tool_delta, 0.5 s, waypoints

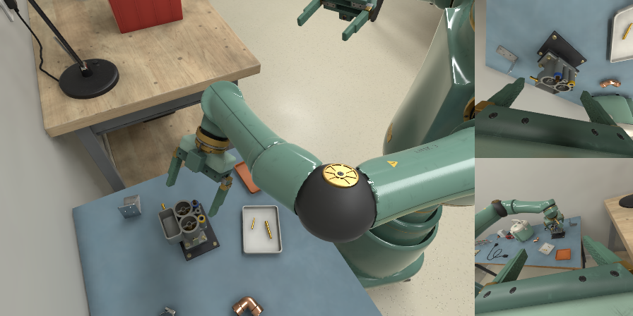R 197 369 628, -66 29 -69, -68 15 71, 110. L -93 565 304, -35 81 -47, 80 0 -60, 110. Camera 695, 1 81 58, 100 -1 0

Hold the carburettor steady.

R500500500 L511502503500499500422
